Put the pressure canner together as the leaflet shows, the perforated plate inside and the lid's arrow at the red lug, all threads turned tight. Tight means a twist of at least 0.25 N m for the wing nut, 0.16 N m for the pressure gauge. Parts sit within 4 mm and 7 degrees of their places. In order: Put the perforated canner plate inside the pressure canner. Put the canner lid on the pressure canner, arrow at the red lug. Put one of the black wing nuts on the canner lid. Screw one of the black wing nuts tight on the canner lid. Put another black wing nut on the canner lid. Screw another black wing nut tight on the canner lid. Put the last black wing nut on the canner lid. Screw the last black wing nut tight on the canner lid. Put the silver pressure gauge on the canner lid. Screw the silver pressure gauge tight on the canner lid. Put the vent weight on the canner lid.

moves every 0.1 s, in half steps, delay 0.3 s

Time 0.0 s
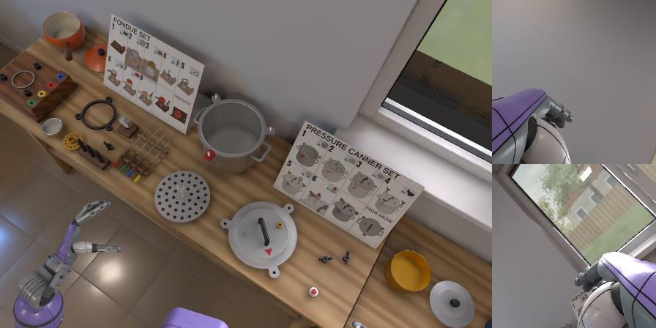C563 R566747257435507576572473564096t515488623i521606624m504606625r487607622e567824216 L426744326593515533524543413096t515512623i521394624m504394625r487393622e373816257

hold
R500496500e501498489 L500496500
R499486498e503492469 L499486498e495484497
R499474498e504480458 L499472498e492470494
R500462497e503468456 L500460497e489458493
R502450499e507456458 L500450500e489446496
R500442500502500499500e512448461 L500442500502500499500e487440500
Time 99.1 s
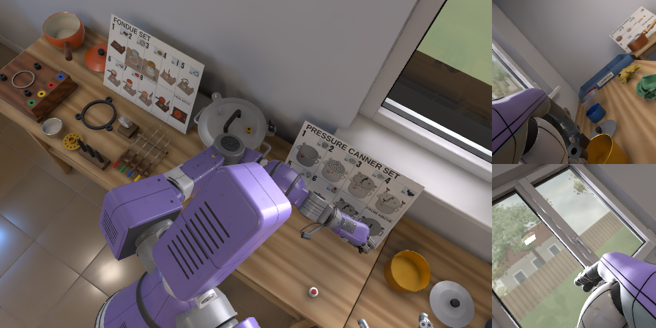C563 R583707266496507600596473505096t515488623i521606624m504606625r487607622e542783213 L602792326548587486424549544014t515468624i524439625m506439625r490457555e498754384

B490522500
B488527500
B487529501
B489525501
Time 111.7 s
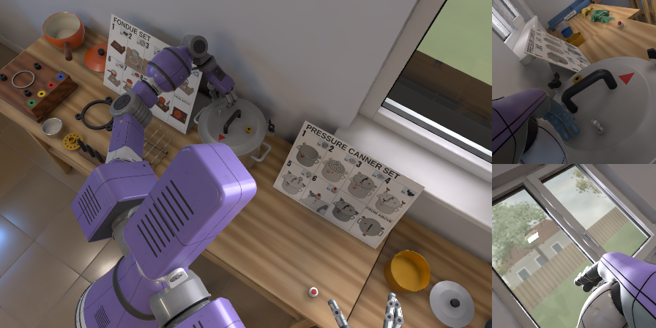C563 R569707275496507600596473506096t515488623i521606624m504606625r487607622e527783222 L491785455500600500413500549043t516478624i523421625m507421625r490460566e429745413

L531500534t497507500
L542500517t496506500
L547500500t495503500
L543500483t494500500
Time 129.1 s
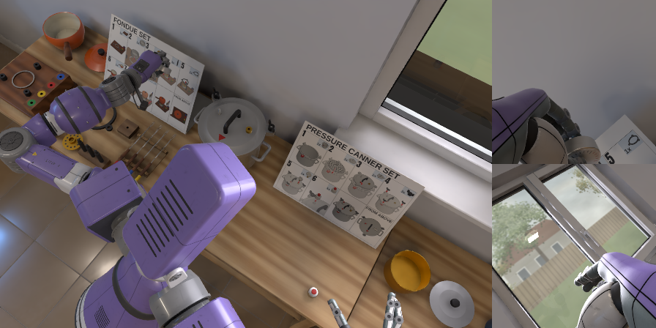C563 R569707276496507600596473506096t515488623i521606624m504606625r487607622e527783223 L451753462524578558453562437013t515467623i523439625m506439624r490457556e369734375

L626496463475508498500e574478589
L625502459464506509500
L624510452457506517500
L620518444457504523500
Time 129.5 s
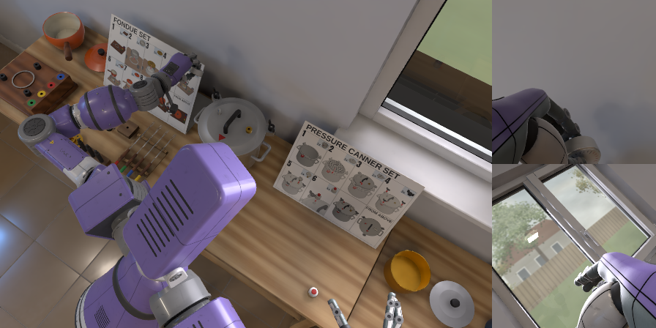C563 R569707276496507600596473506096t515488623i521606624m504606625r487607622e527783223 L481750454535580548455560434013t515467623i523439625m506439624r490457556e381733391

L608530439461502528500
L600540430465502529500
L581550428472502529500
L557552431478502526500e594470523
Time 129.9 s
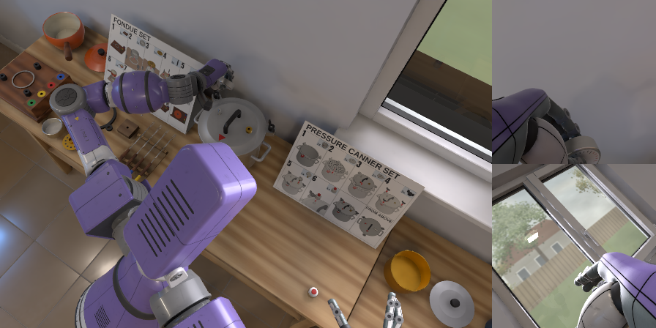C563 R569707276496507600596473506096t515488623i521606624m504606625r487607622e527783222 L502754444525594524447534422013t515467623i523439625m506439624r490457556e405722409

L532544445484500518500e564482512
L513528463492500509500
L503518482
L501504494498500501500
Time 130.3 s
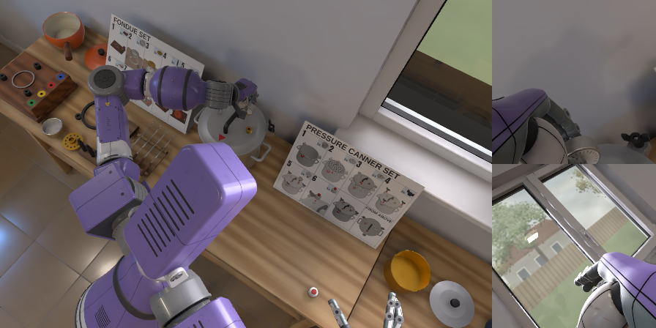C563 R569707275496507600596473506096t515488623i521606624m504606625r487607622e527783222 L517765428505600504442506419013t515467623i523439625m506439624r490457556e425716414

Lt500483495m500508497
hold
L500500500
L500506500
